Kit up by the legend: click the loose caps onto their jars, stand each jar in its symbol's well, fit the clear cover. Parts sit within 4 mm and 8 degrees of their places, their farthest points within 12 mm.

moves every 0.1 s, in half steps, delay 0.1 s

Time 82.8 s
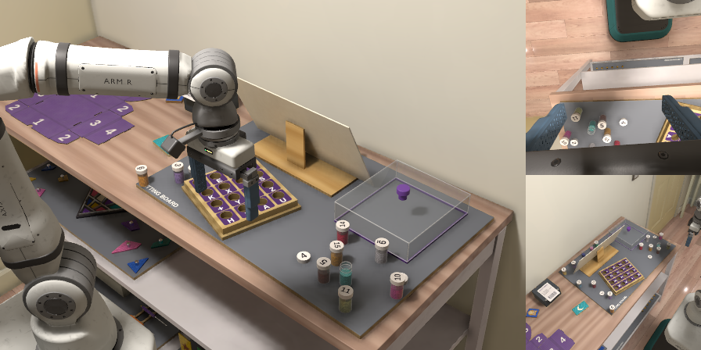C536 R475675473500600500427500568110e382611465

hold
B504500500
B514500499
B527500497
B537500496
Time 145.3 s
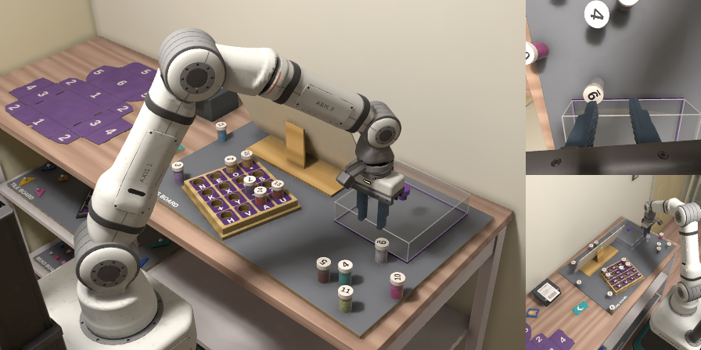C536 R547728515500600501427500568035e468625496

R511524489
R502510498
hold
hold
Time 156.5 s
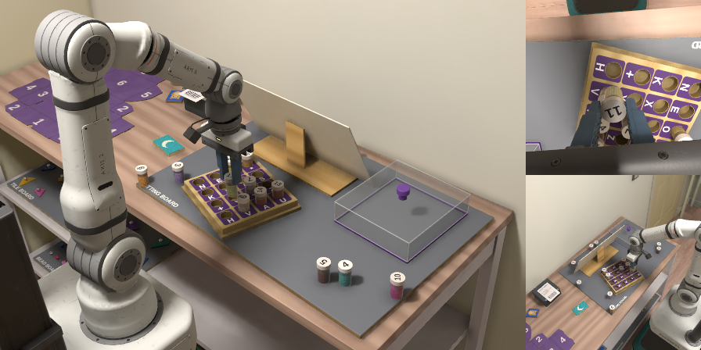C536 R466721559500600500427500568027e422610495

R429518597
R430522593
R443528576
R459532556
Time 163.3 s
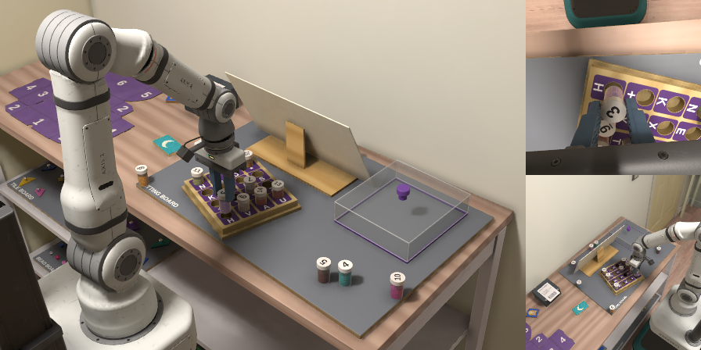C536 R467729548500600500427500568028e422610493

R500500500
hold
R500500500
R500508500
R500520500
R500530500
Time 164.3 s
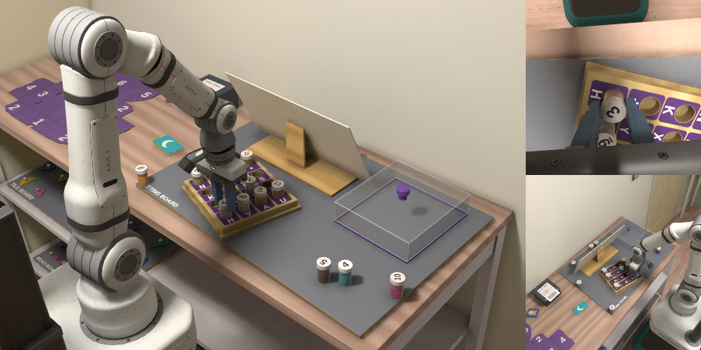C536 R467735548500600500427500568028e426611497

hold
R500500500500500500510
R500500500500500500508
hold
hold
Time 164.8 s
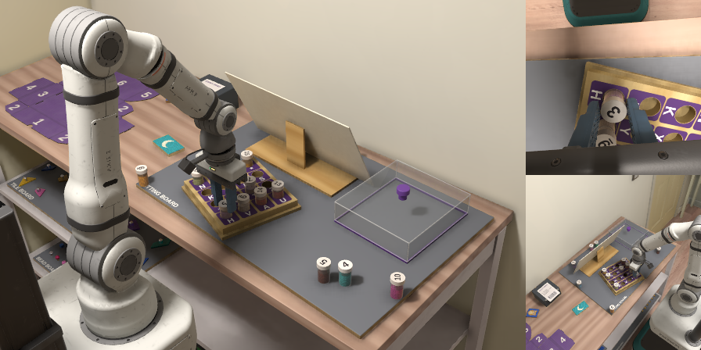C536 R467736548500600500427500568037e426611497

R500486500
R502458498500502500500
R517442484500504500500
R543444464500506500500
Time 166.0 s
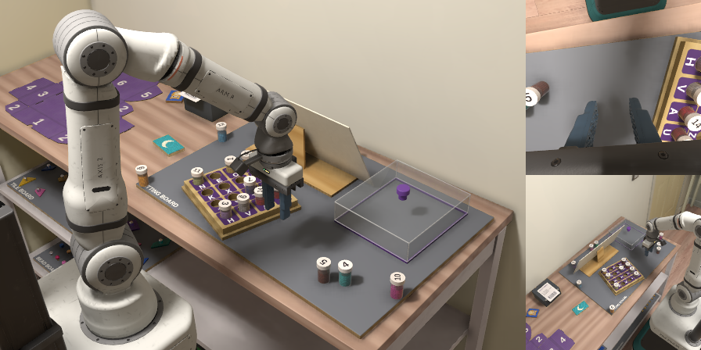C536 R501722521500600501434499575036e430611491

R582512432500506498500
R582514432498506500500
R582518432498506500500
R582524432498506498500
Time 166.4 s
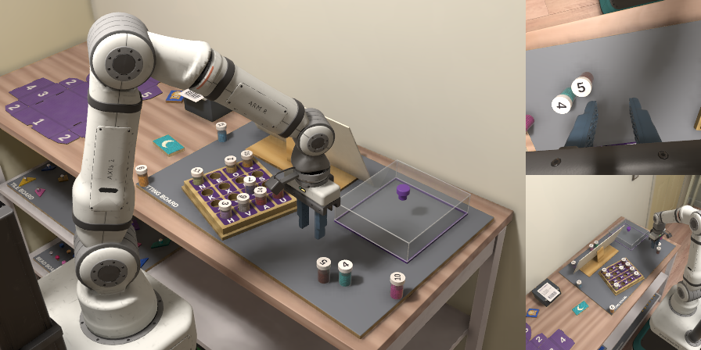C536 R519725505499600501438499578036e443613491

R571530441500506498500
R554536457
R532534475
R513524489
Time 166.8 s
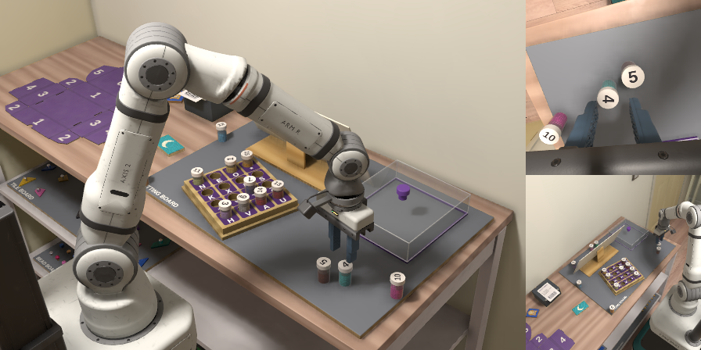C536 R529732497500600501439499580036e454617489

R502512498
R500504500
hold
R500500500500502500500
hold
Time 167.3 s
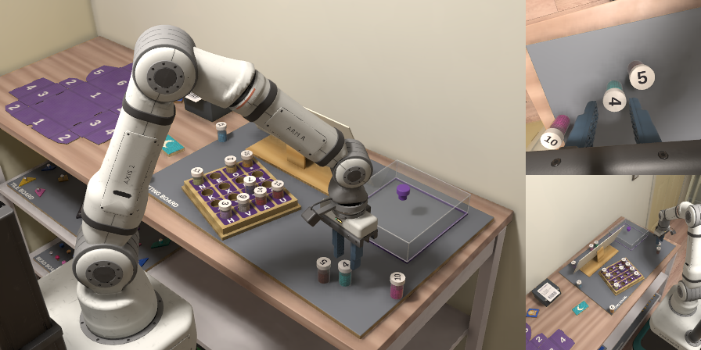C536 R529733497500600500439500580036e456618489

hold
R496504498
R494510499
R496518498
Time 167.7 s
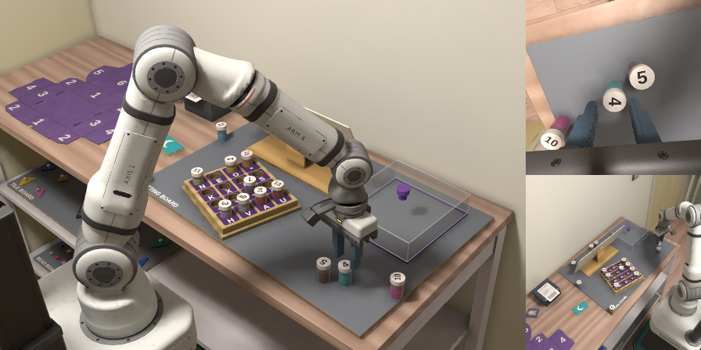C536 R529734497500600501440500580036e456618489

R500520500
R500518500
R498512500
R500506500
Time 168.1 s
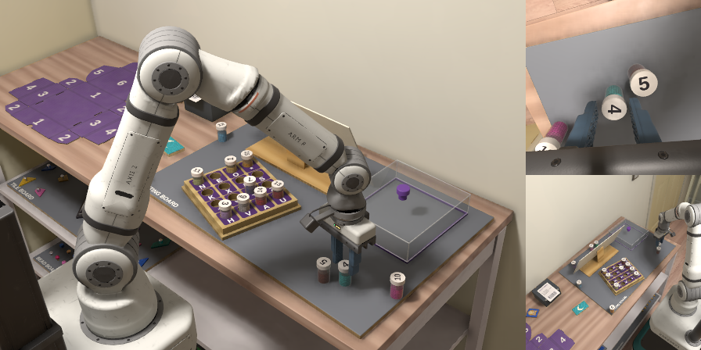C536 R529737497500600500440500580036e458619489

hold
R500500500
hold
R500500500500500500488
hold
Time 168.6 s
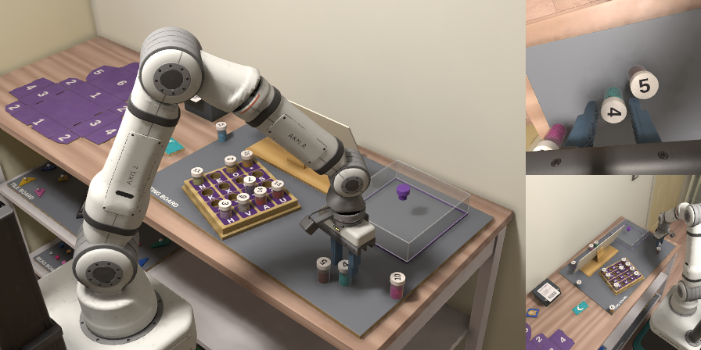C536 R529738497500600500440500580036e458619489

hold
hold
R500494500
R500468500
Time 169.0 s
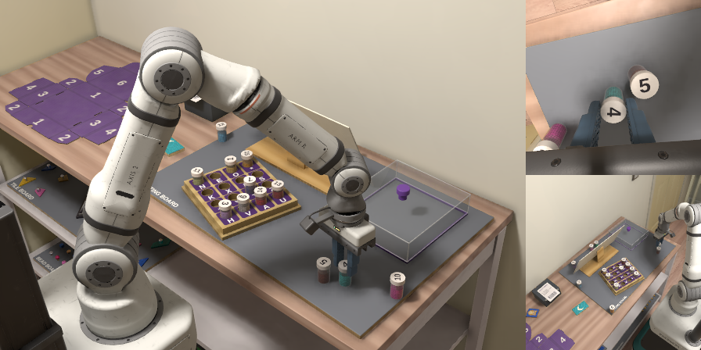C536 R529737497500600500440500580028e458619489

R496440504500500500495
R485426530
R471428557
R460446584
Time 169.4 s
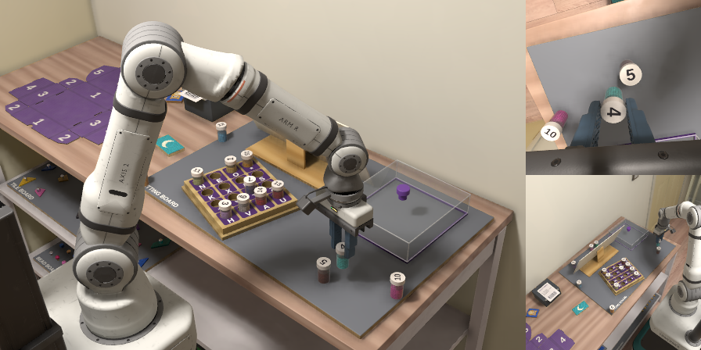C536 R526724502500600500440500580028e448615490

R453466597
R450480605
R450486607
R448490607
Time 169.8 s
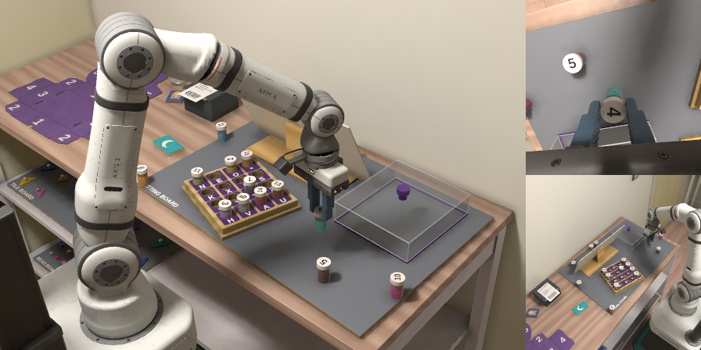C536 R516719523500600500440500580028e440613494

R448494607
R448498607
R448502607500500500500
R448504607
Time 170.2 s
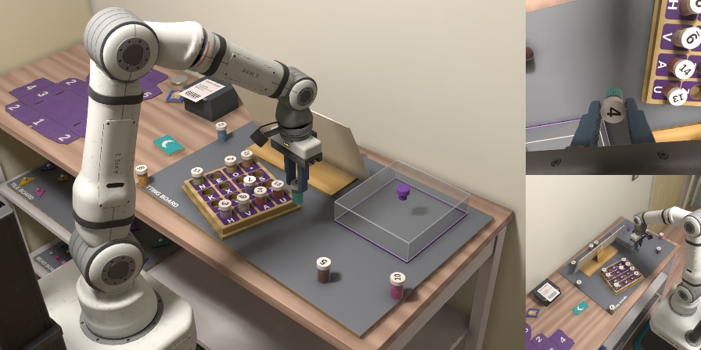C536 R504718545500600500440501580028e437613500

R450506609
R450512607
R450516607
R450522607
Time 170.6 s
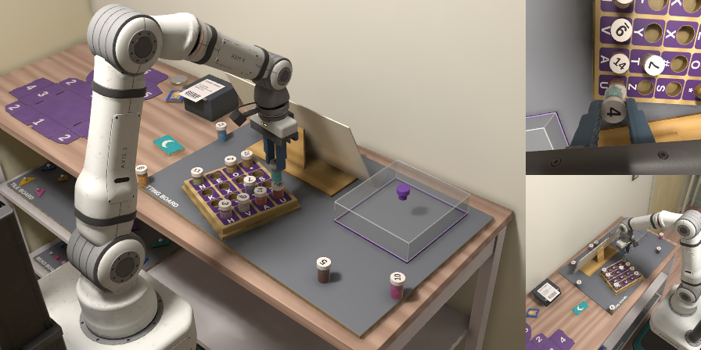C536 R494720568500600499440501580028e438615509

R451526603
R462536582
R473540557
R487532529
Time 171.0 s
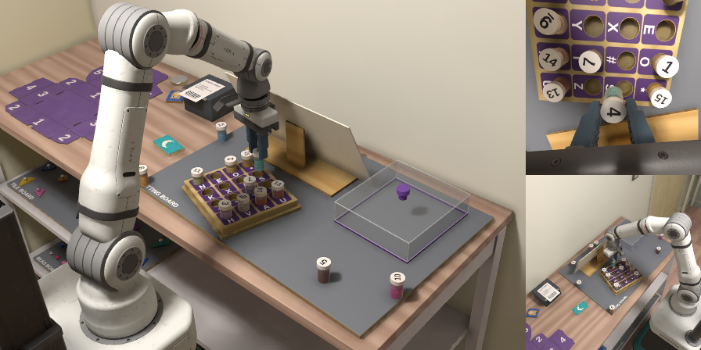C536 R485727585500600500440500580028e440619520

R495518511
R500508500
hold
hold
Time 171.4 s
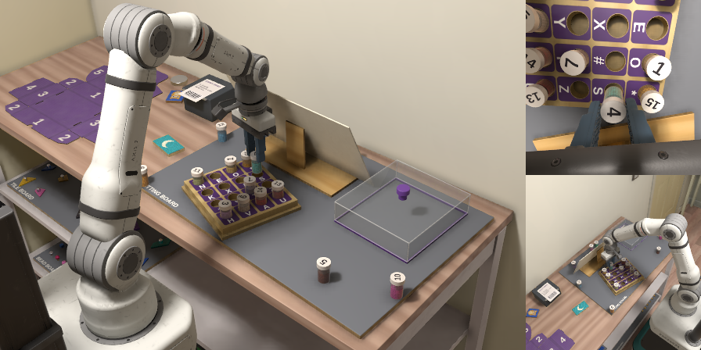C536 R485729586500600500440500580028e441620521

hold
R500512500
R500526500
R498532500
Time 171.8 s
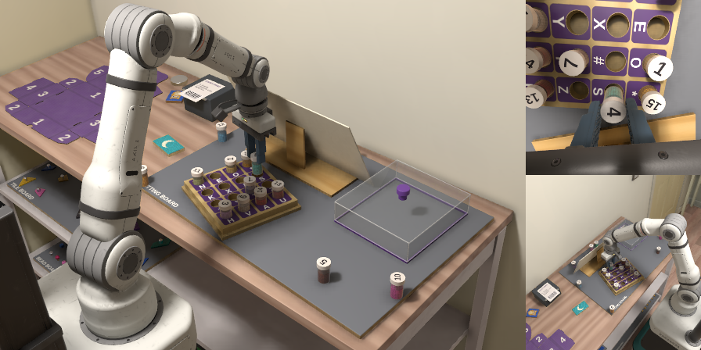C536 R485733586500600500440500580028e441620523

R498526500
R500514500
R500506498
hold
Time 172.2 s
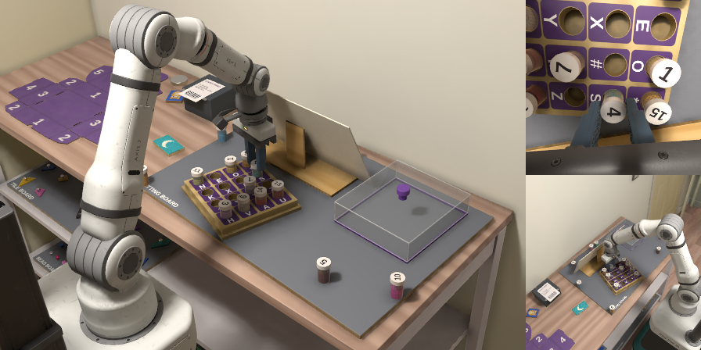C536 R485735586500600500440500580028e442621524

hold
hold
R500500500500500500510
R500500500500500500508
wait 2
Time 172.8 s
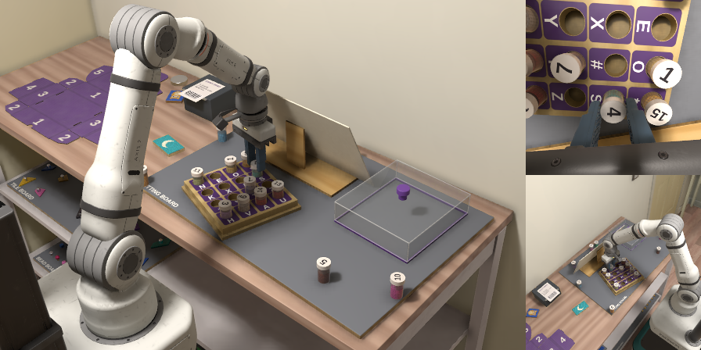C536 R484736586500600500440500580034e442621524

R500494500
R500470500
R500442500
R500414500
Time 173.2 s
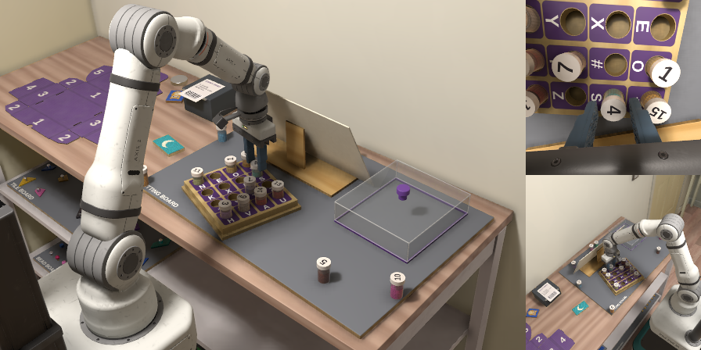C536 R485732586500600500440500580036e441620522

R500396500
R502390502
R506390501
R516392504
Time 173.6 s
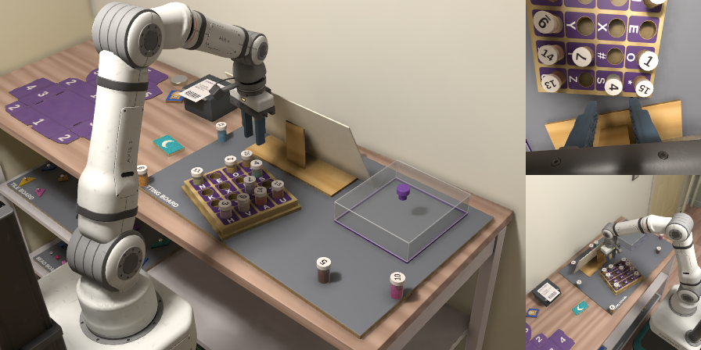C536 R485711586500600500440500580036e436616514

R527396509
R548410518
R569430526
R589460532
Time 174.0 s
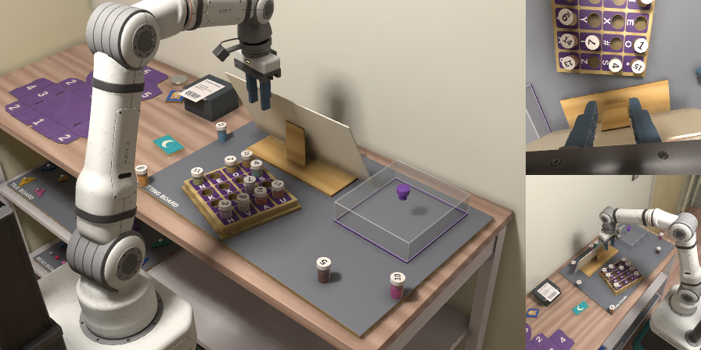C536 R494688589500600500440500580036e439617516

R600486535
R604514536
R600532537
R594548533
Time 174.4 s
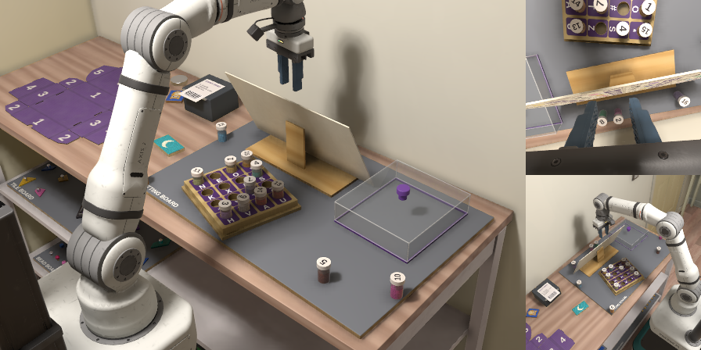C536 R512688596500600500440500580036e453627527

R589558532
R585566528
R579572527
R569582524
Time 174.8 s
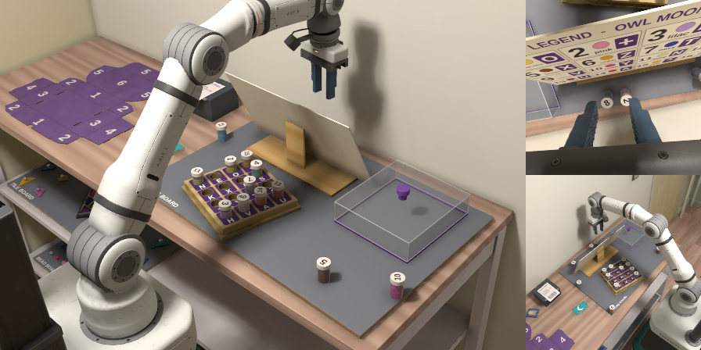C536 R531700602500600500440500580036e467641537

R558590521
R546598516
R531600511
R517588506
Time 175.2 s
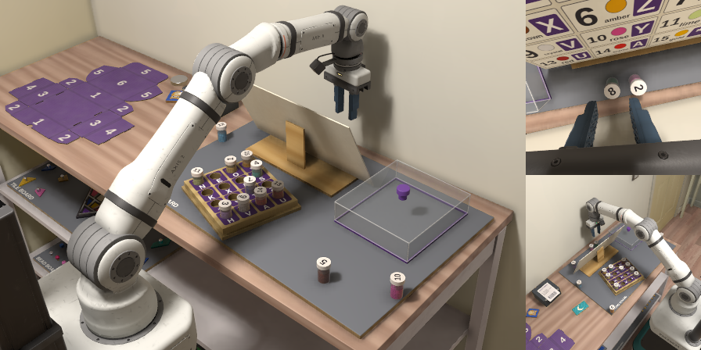C536 R542722607500600500440500580036e476653543

R508570503
R502544500
R500522500
hold
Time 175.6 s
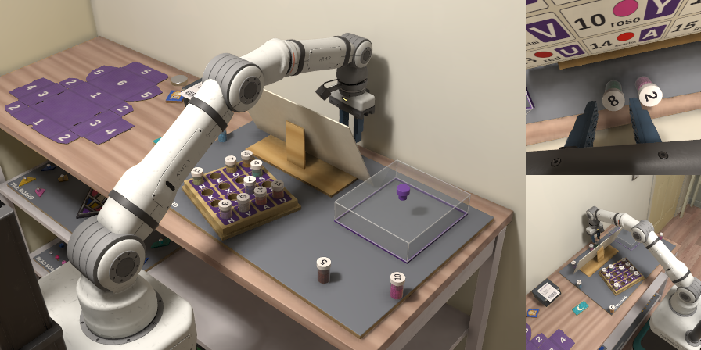C536 R544733607500600500440500580036e477656544

hold
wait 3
R500498498
hold
hold
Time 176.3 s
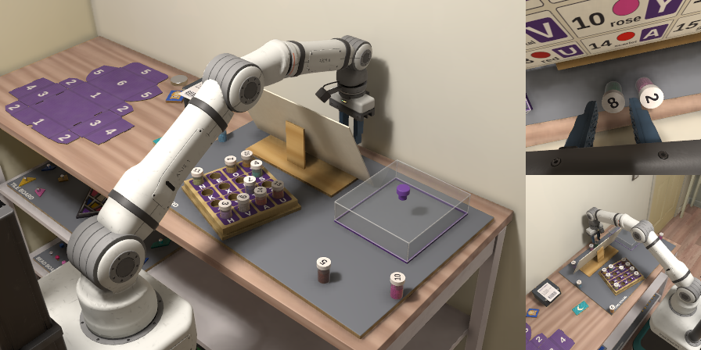C536 R544733607500600500440500580036e477656544

hold
R498512500
R498526500
R500528500
R500518500
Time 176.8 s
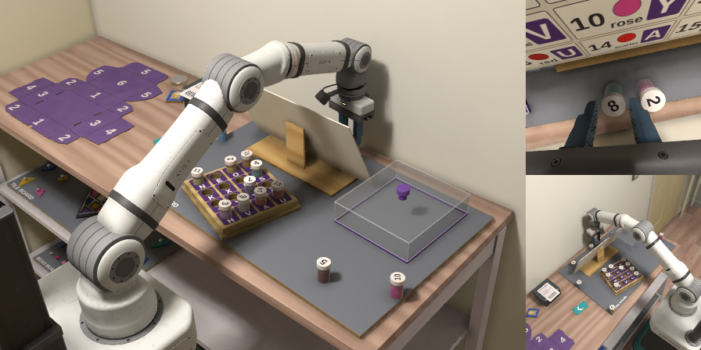C536 R543736607500600500440500580036e478657544

R500508500
hold
R500500500
hold
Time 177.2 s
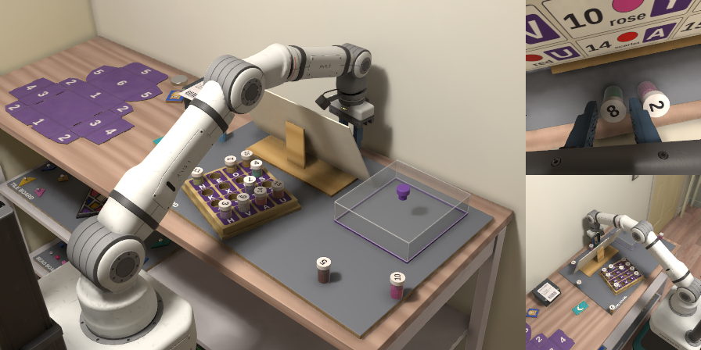C536 R543738607500600500440500580036e478657544

R500500498500498500488
R500500500
hold
hold
hold
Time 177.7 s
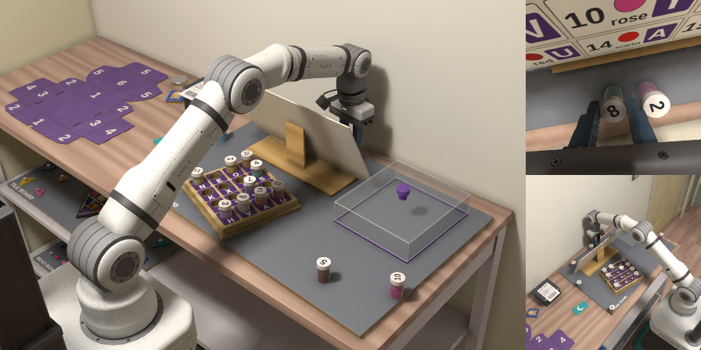C536 R543738607500600500439500579028e478657544

hold
R500494498500500500496
R500470498
R496440498
R484414496
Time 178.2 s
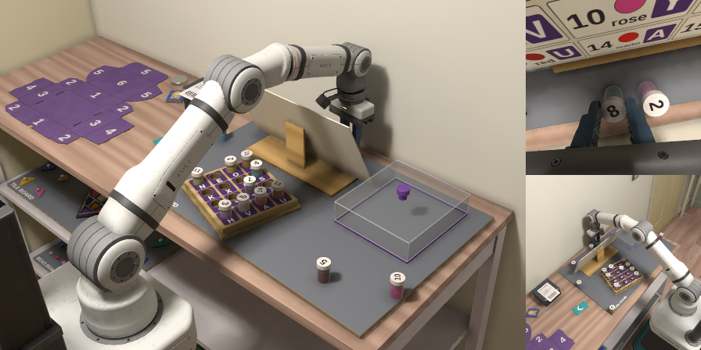C536 R543734607500600500439500579027e477656544

R467402493
R453400490
R445402487
R442404485
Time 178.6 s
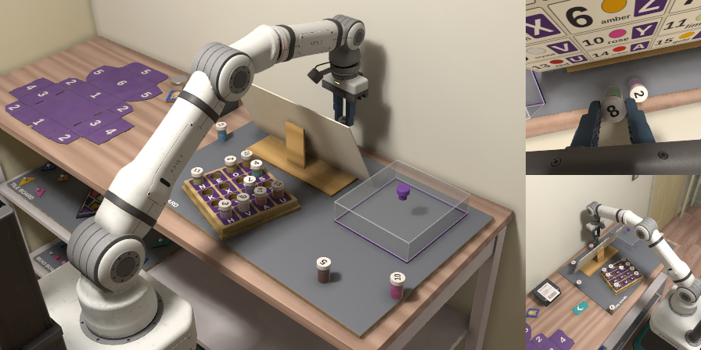C536 R536715605500600500439500579027e469644539

R442404485
R440406486
R436408484
R434410482
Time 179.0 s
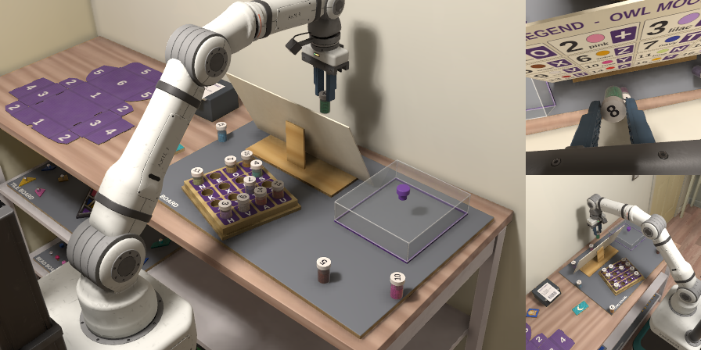C536 R522693602500600500439500579027e459633533

R430414483
R422422483
R416434480
R405460477
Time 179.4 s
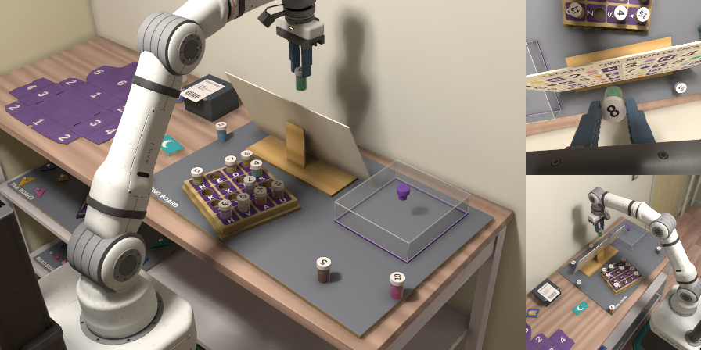C536 R509678599500600500439500579027e448624525

R399492475
R403526477
R410552478
R420572479
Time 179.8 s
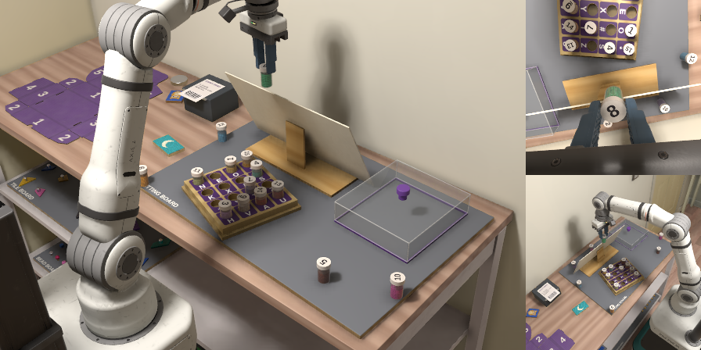C536 R486680593500600500439500579027e435616515

R426580481
R432586482
R436590484
R440592486
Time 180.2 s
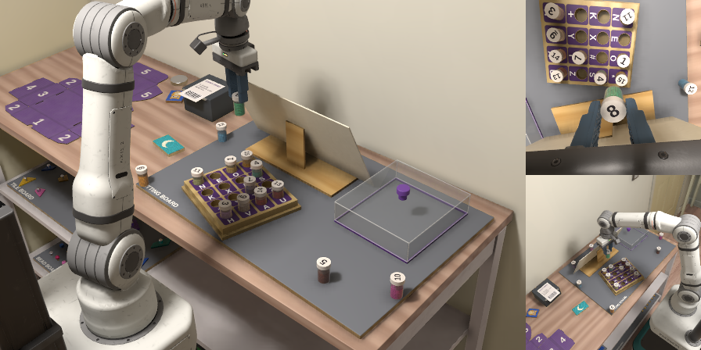C536 R472698589500600500439500579027e429614510

R443594487
R449596489
R457598490
R471586493
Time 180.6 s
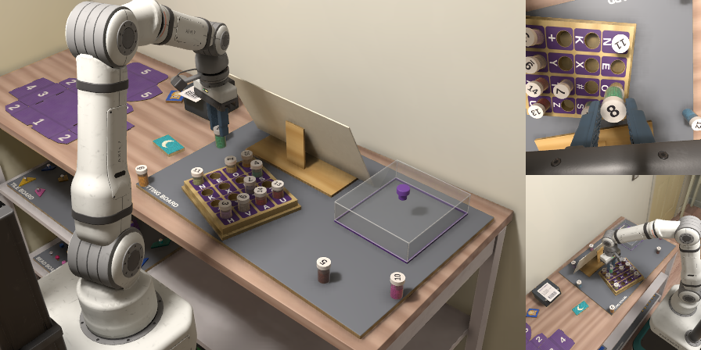C536 R462716587500600500439500579027e428614513

R484570496
R494542499
R498522498
hold
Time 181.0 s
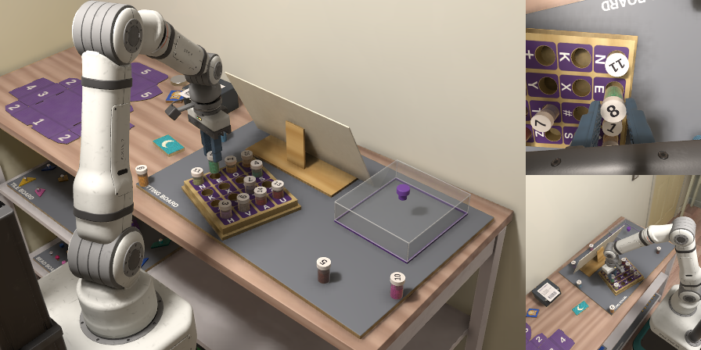C536 R459728586500600500439500579027e429615517

hold
R500500500
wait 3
R500512500
R500526500
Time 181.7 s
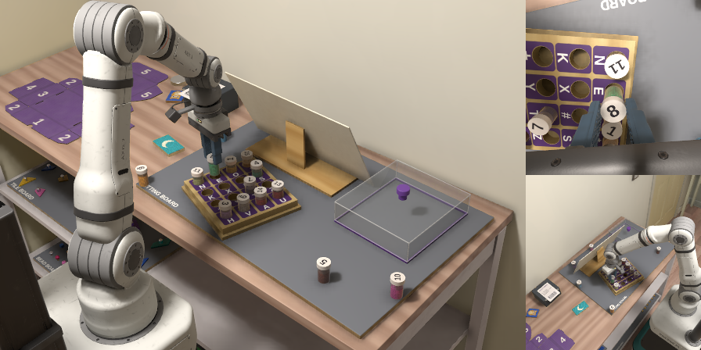C536 R459729586500600500439500579027e430616517

R500532500
R500526500
R500514500
hold
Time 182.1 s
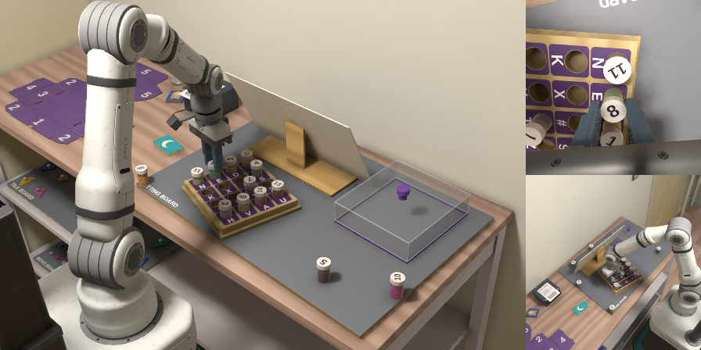C536 R459735586500600500439500579027e431617520

hold
R500500500
hold
hold
R500500500
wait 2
R500500500500500500510
R500500500500500500508
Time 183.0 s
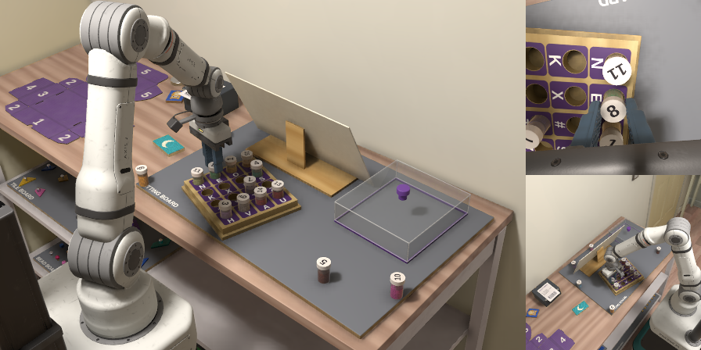C536 R459735586500600500439500579027e431617520

hold
hold
R500484500500502500500
R500456500
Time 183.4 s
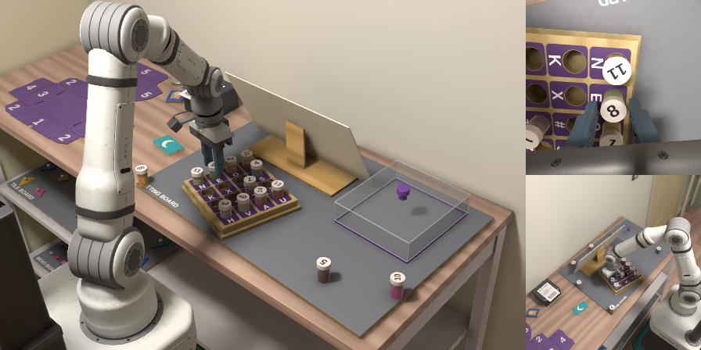C536 R459735586500600500439500580035e431617520

R505426508502504500500
R514408521502508500500
R523402532500510500500
R530402541498508500500
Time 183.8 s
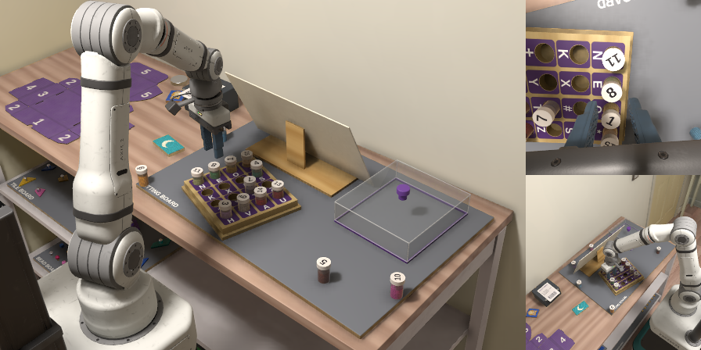C536 R461717590500600501444499583035e429615514

R535404547498508500500
R537408551500508500500
R537412555500510500500
R540414559500510500500
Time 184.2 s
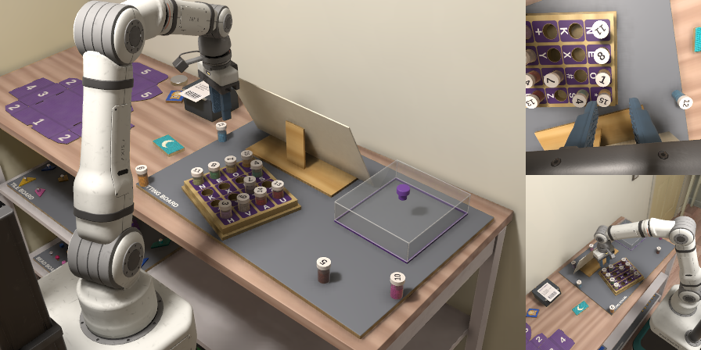C536 R468700599500600500448500585035e431616518

R546424566500508500500
R553438575500508500500
R558466583500508500500
R560500587500510500500
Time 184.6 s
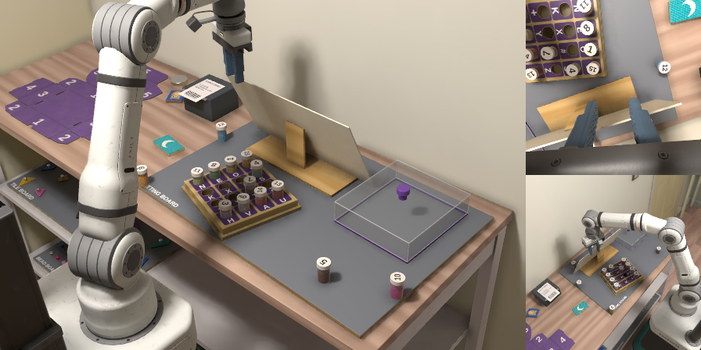C536 R479684615500600500454500589035e438624531

R558534585500510500500
R554560577502508500500
R547578568502508500500
R542588560502510500500
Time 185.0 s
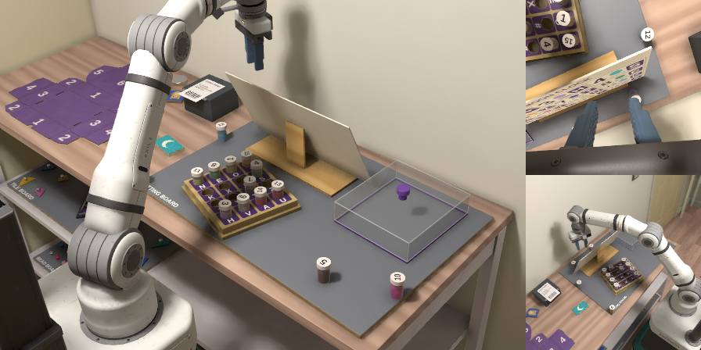C536 R489692630499600500459500591035e448639548

R539594555500510498500
R535596549500508498500
R530598543502508500500
R526600538502508500500
